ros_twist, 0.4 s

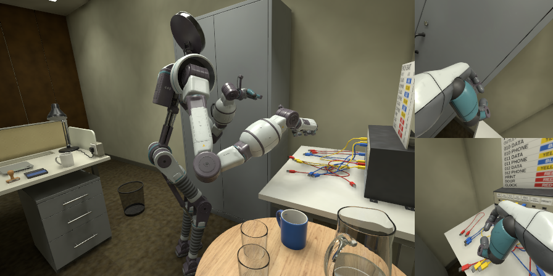R 580 -441 954, 43 54 -73, 86 -50 14, 7, tips 24 39 133, 27 77 135, 8 54 93. L 533 -140 1159, 85 -40 -34, -42 -91 0, 7, tips 24 -39 133, 27 -78 135, 9 -54 93. Base. Camera -336 -1244 1251, 38 89 -24, 91 -40 -7

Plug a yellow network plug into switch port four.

right_twist: {linear: {x: 0.021, y: 0.024, z: -0.167}, angular: {x: 0.00, y: -0.05, z: 1.06}}
right_gripper: {position: 0.007}
right_thumb: {thumb_x: 0.000, thumb_y: 0.000, thumb_z: 0.000}
right_index: {index_x: 0.000, index_y: 0.000, index_z: 0.000}
right_middle: {middle_x: 0.000, middle_y: 0.000, middle_z: 0.000}
left_twist: {linear: {x: 0.000, y: 0.000, z: 0.000}, angular: {x: 0.00, y: 0.00, z: 0.00}}
left_gripper: {position: 0.007}
left_thumb: {thumb_x: 0.000, thumb_y: 0.000, thumb_z: 0.000}
left_index: {index_x: 0.000, index_y: 0.000, index_z: 0.000}
left_middle: {middle_x: 0.000, middle_y: 0.000, middle_z: 0.000}
cmd_vel: {linear: {x: 0.000, y: 0.000}, angular: {z: 0.000}}
